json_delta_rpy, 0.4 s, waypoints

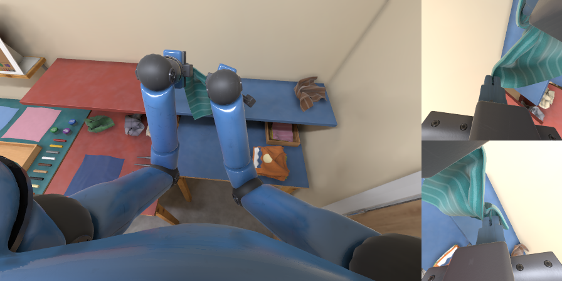R 573 25 1347, 79 6 -61, 60 -27 75, 3. L 589 145 1379, 83 -6 -55, -55 1 -83, 2. Base. Camera 96 7 1755, 51 6 -86, 11 -99 0

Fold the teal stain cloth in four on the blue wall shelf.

{"right": {"position": {"x": 63.4, "y": 2.1, "z": 4.9}, "rotation": {"roll": 8.1, "pitch": 4.5, "yaw": -7.6}, "grip": 0.02}, "left": {"position": {"x": 61.1, "y": 6.8, "z": 4.2}, "rotation": {"roll": -0.1, "pitch": -0.3, "yaw": 0.5}, "grip": 0.00}, "base": {"forward": -0.1, "left": 0.0, "turn_left": 0.0}}
